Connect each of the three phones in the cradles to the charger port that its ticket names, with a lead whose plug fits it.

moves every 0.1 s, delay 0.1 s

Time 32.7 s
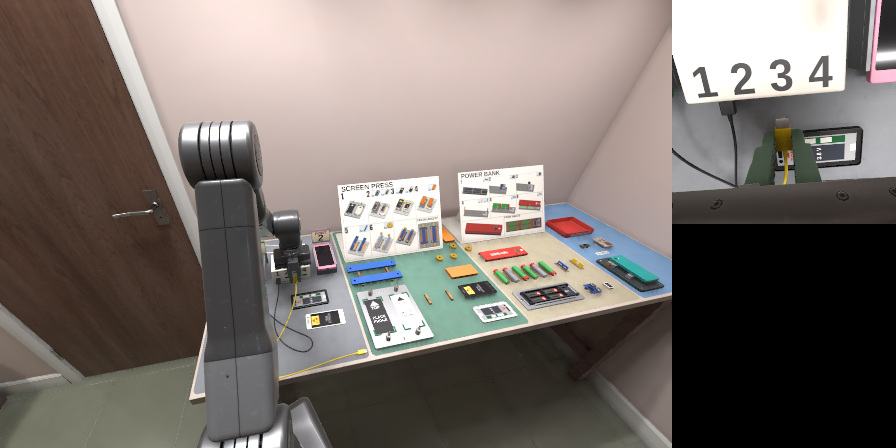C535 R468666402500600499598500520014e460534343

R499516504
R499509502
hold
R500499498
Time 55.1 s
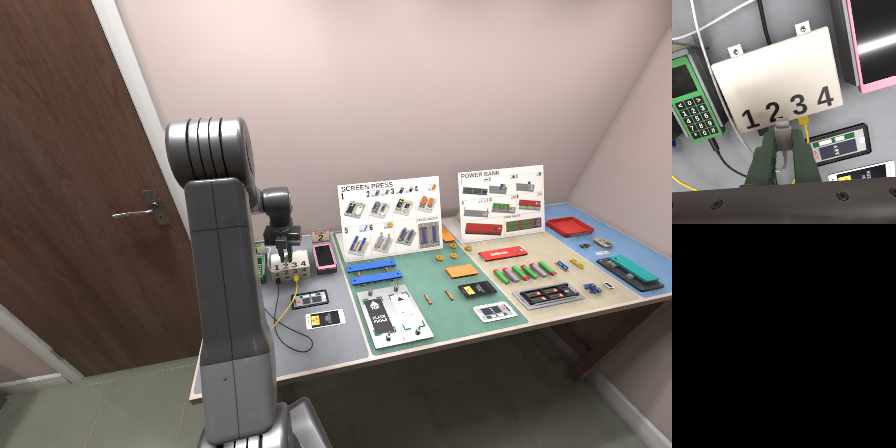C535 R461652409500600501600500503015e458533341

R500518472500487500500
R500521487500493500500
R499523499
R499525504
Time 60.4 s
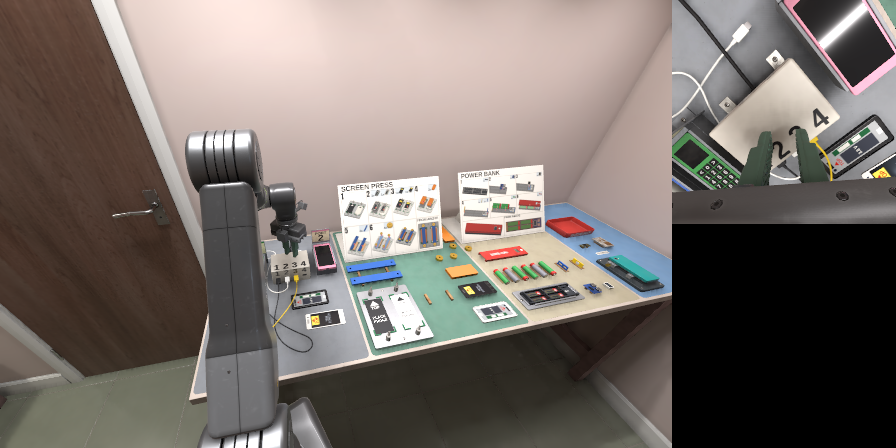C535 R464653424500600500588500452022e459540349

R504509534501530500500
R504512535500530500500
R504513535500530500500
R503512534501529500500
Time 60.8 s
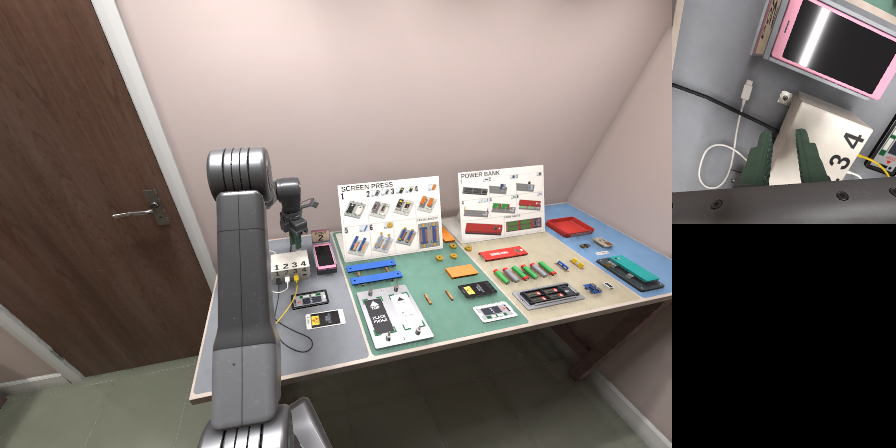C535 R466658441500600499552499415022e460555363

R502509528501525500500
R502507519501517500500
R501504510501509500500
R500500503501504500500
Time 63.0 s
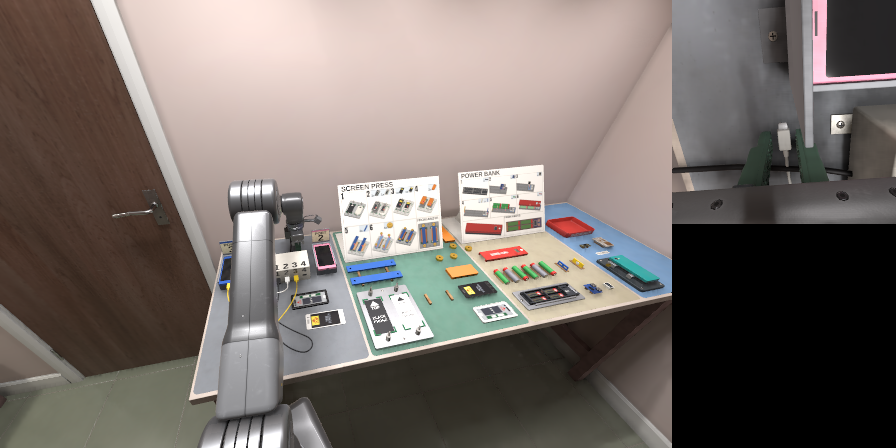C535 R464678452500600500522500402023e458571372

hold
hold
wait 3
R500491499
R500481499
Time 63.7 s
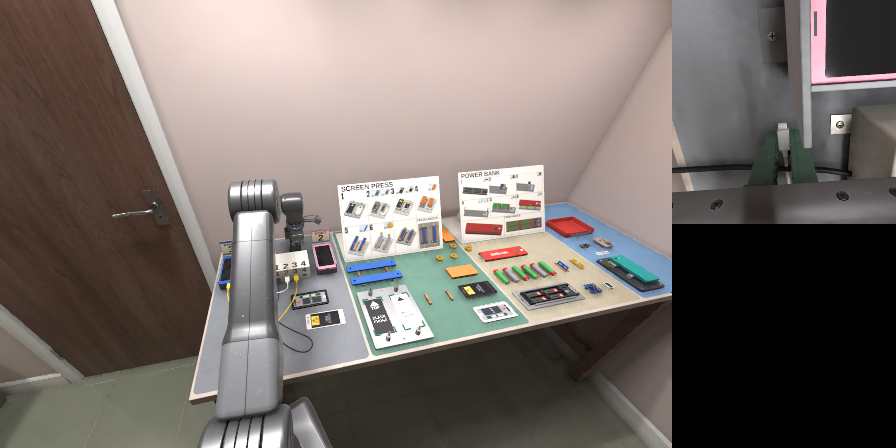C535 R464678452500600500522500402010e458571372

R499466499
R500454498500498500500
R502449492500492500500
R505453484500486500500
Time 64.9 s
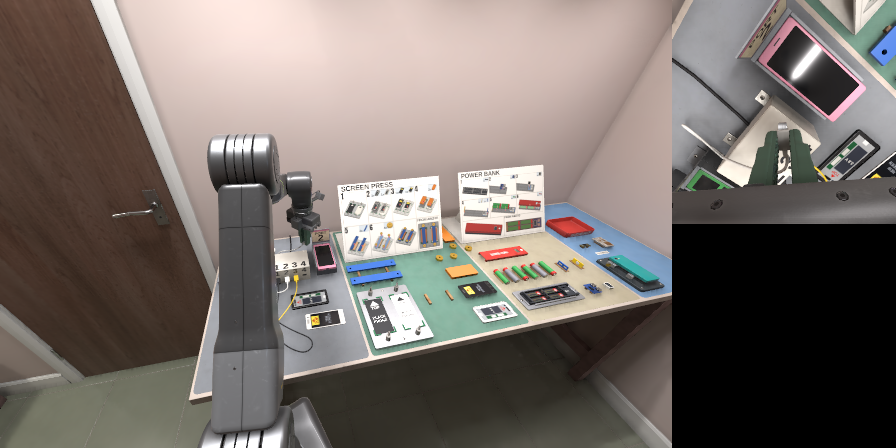C535 R476648429500600501586501449010e465540351

R523503468499469500500
R527507467500469500500
R530511468500472499500
R530516471500477499500
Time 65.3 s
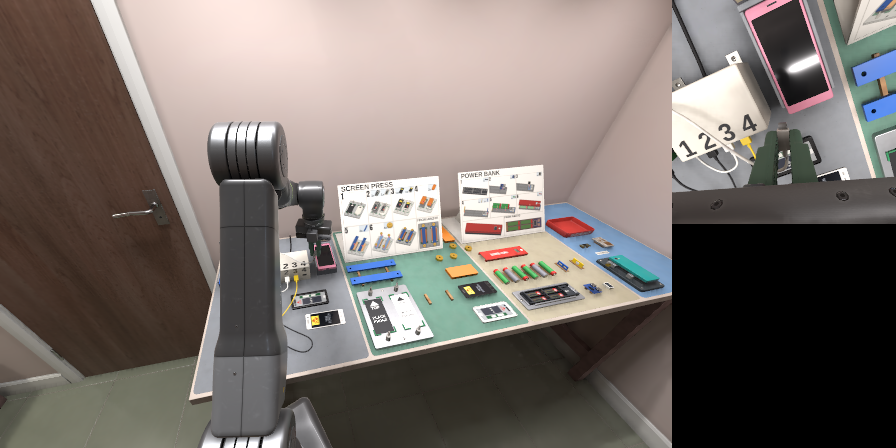C535 R486650416499600500600501494010e470534344

R521520482500485500500
R511523493500492500500
R503524502
R499524505
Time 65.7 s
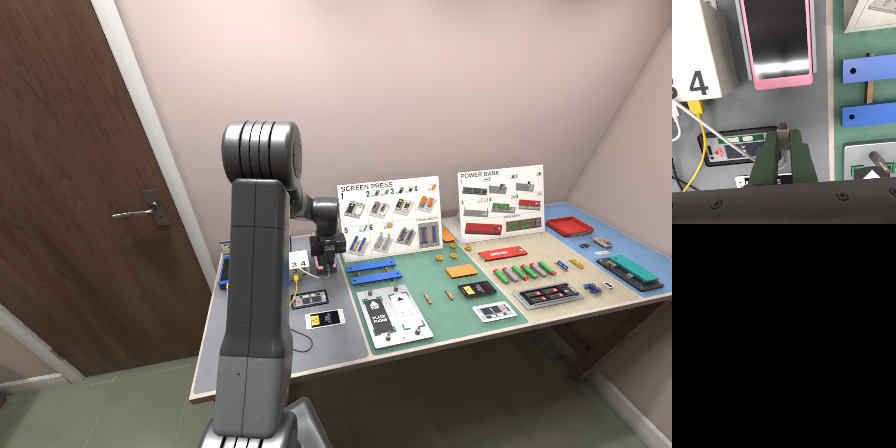C535 R496660408500600500598500519010e475537347

R498520506
R498515505
R499508502
hold
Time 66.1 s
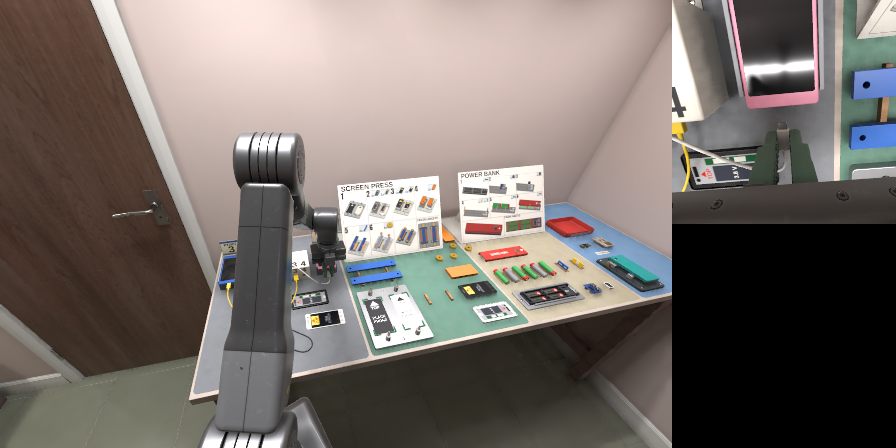C535 R495669411500600500598500519010e475541352

hold
R500499501
R501499504
R500499505
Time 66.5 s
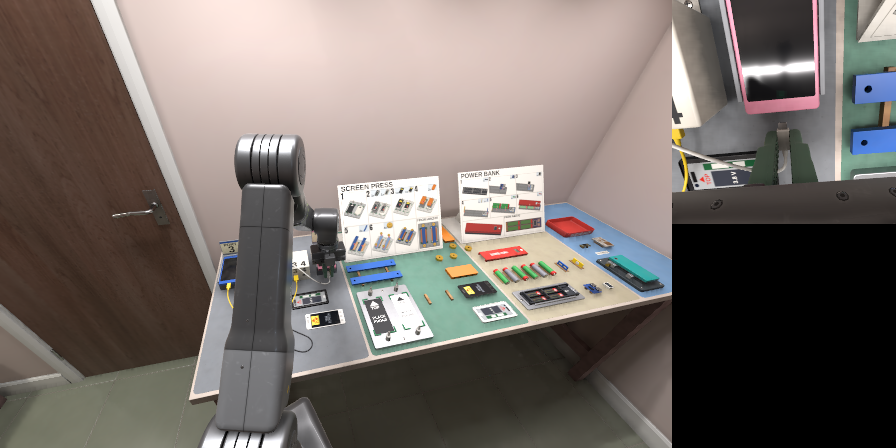C535 R496669412500600500598500519010e475541352

R499499505
R498499505
R499499504
R499499504
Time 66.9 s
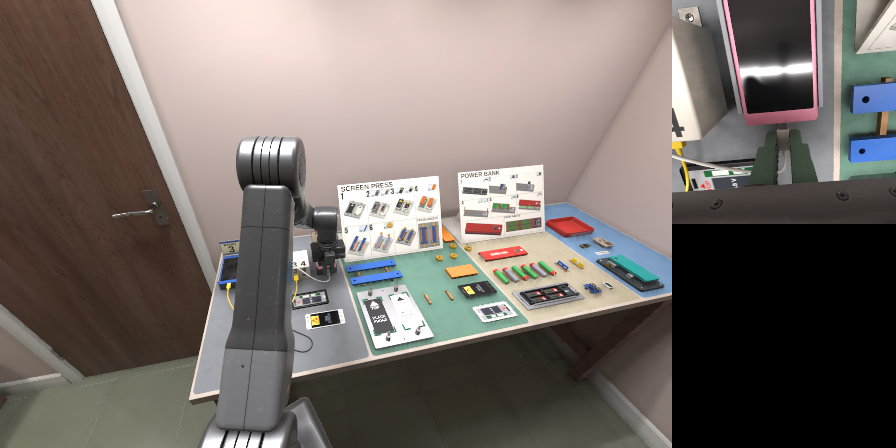C535 R495669414500600500598500519010e475543353

R499499505
R498499505
R498499506
R498499506
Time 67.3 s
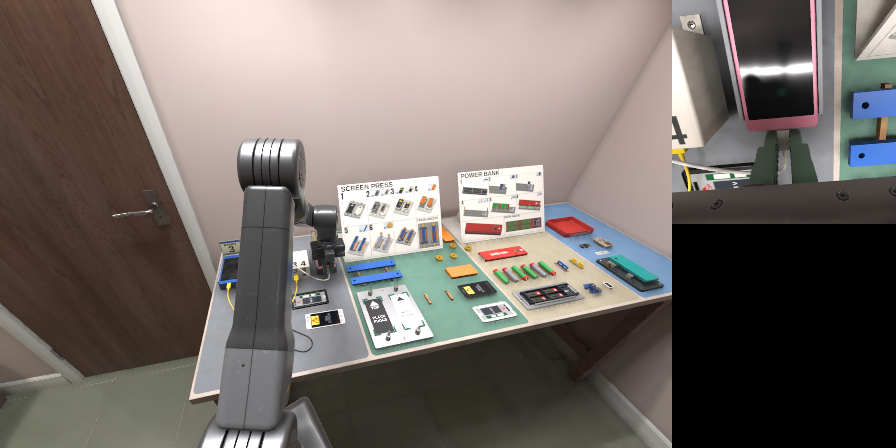C535 R495669416500600499598500519010e475544355

R498499507
hold
hold
R499499503
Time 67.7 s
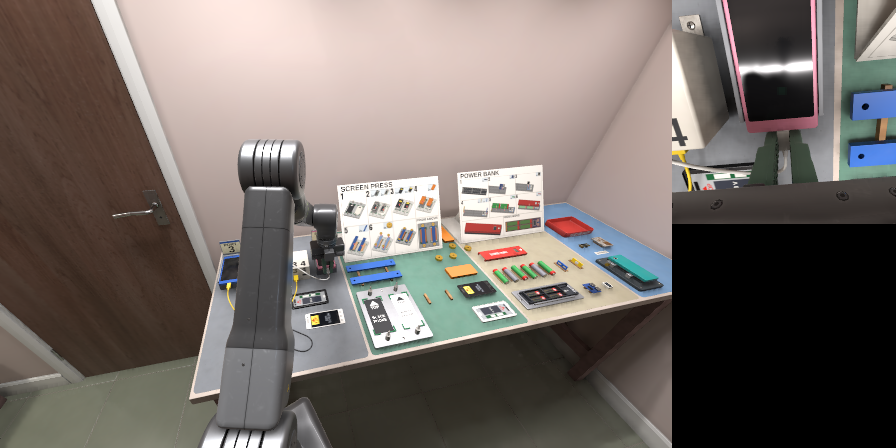C535 R495669417500600498598500519010e475545356

R500499500
R500499499
hold
hold
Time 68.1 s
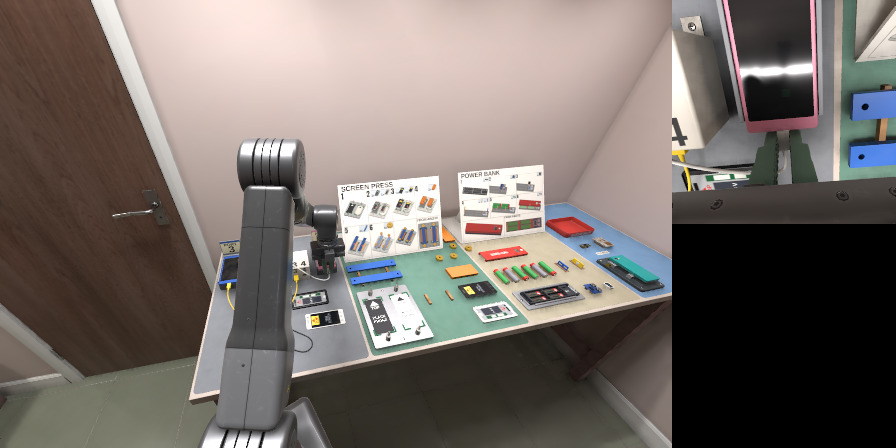C535 R495669416500600500598500519010e475544354

R499499499501499500510
R499499499501499500508
R499499499500500500500
R500499499
R500495498
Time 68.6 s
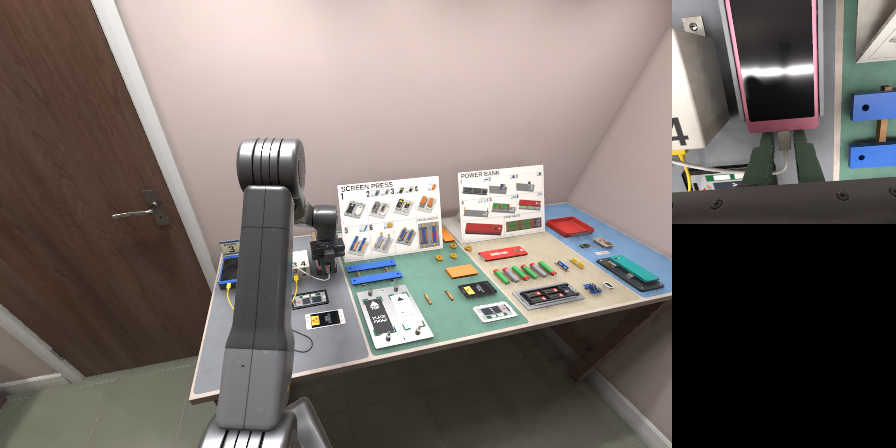C535 R495669416500600500598500520018e475544354

R500489497
R501477495500500500540
R502464492500500500540
R502457488500500500540
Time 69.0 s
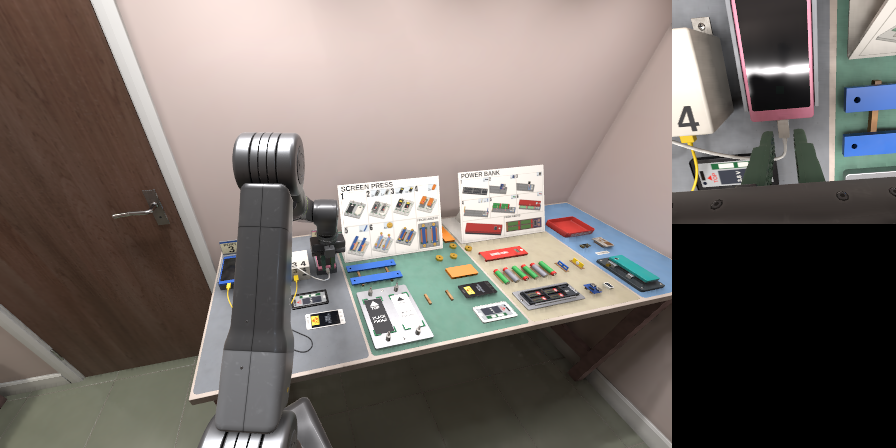C535 R495659414500600500598500520018e475538348

R503457483500500500540
R503464483500500500522
R502475487
R501487492
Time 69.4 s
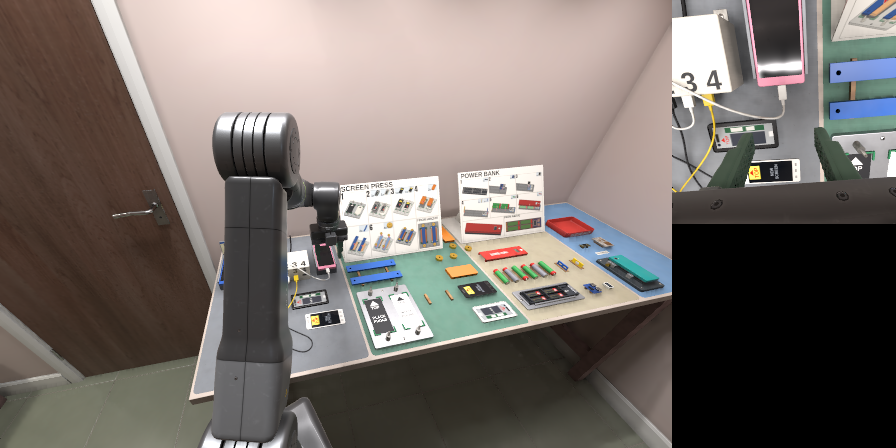C535 R497644408500600500598500520058e475529338

R501495496
hold
hold
R499499499
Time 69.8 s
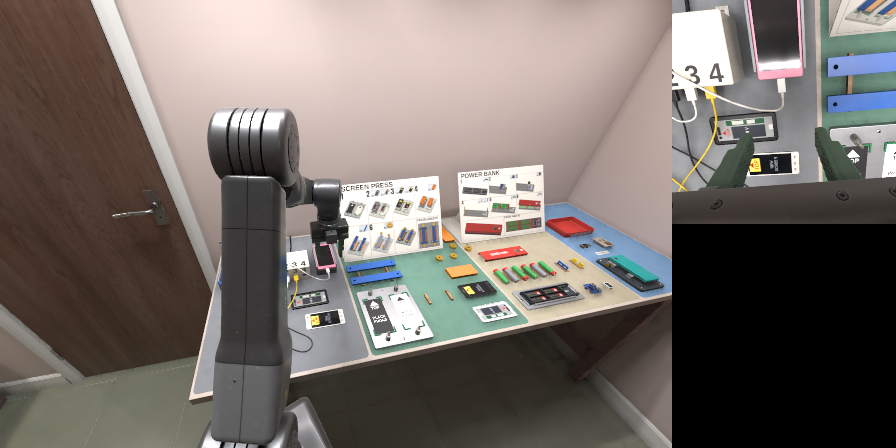C535 R497643407500600500598500520060e475529336

hold
hold
hold
hold
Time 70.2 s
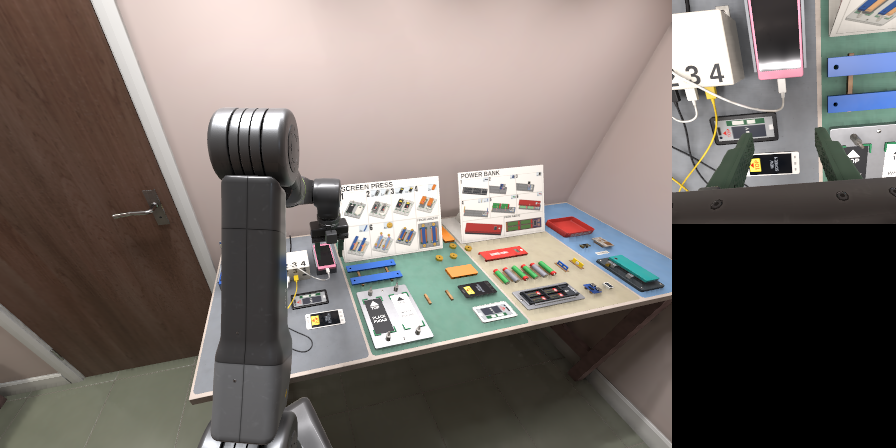C535 R497643407500600500598500520060e475529336

hold
hold
hold
hold
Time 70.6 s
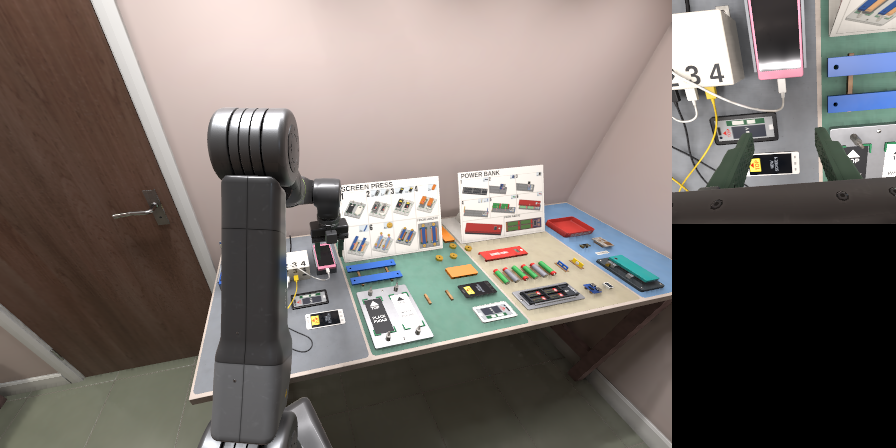C535 R497643407500600500598500520060e475529336

done
